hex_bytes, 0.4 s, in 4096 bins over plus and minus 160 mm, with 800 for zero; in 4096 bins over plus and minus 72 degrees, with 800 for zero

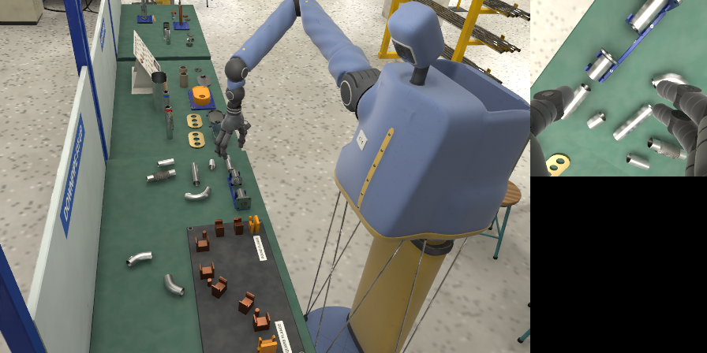R -67 1041 1547, -3 100 -3, -61 -5 -79, 95, tips 0 -64 177, 15 53 178, -15 53 178. Base. Camera 1240, 5 60 80, 100 -8 0

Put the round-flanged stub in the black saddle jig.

86872F89376C7F28CD96A80089C80080074B80180074B8018008007FF
